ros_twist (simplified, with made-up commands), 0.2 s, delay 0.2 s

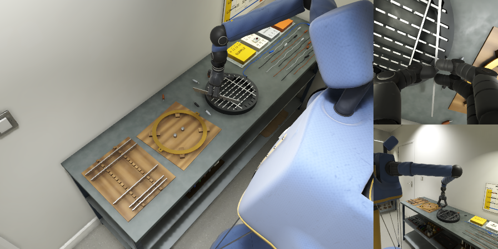R 636 -386 89, -2 -1 -100, -29 96 0, 0, tips 0 -11 159, 15 9 160, -15 9 160. Camera 45 555 1233, 40 -47 -79, -76 -65 0

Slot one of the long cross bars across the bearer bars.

twist: {linear: {x: -0.035, y: -0.236, z: -0.004}, angular: {x: -0.05, y: 0.01, z: -0.47}}
gripper: {position: 0.000}
thumb: {thumb_x: 0.000, thumb_y: 0.000, thumb_z: 0.000}
index: {index_x: 0.000, index_y: 0.000, index_z: 0.000}
middle: {middle_x: 0.000, middle_y: 0.000, middle_z: 0.000}
